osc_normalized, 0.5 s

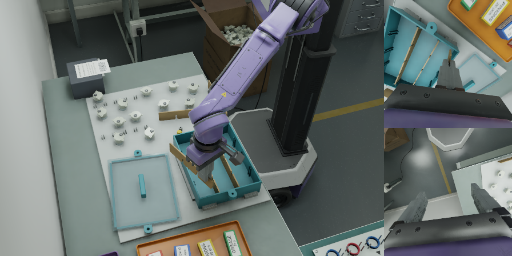R 330 -75 274, 0 0 -100, 0 100 0, 94. L 464 629 130, 1 0 -100, 87 49 1, 2. Base. Camera 646 1285 1036, -15 -67 -73, -98 20 1

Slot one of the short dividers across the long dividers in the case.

[0.000, 0.000, 0.000, 0.000, 0.000, 0.000, -1.00, -0.246, -0.104, -0.004, -0.005, 0.005, 0.525, 0.99, 0.000, 0.000, 0.000]
